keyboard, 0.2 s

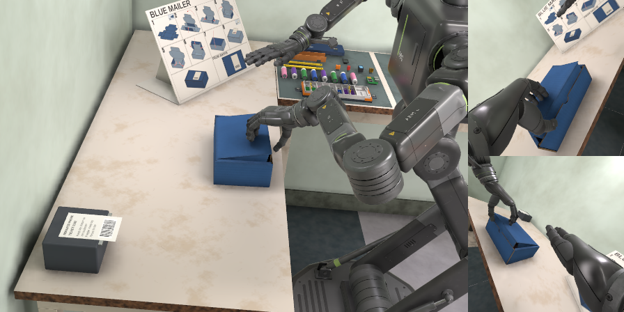R 178 733 1539, -32 86 -40, -69 -50 -52, 30, tips 55 104 74, 27 143 97, 4 154 102, -18 145 98, -40 124 84. L 154 777 1268, -20 97 13, 82 24 -53, 54, tips 16 -15 125, 21 -83 126, 4 -83 126, -13 -77 122, -28 -79 110. Base. Camera 1694, 5 55 83, 100 -9 0

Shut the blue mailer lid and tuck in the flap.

R> a1 r1 w9 i4 q1 j3 x1 L> d4 f7 s2 k2 l3 z27 thumb -1 12 0 index 0 -14 -1 middle 0 -14 -1 ring 0 -12 0 little 1 -8 -2
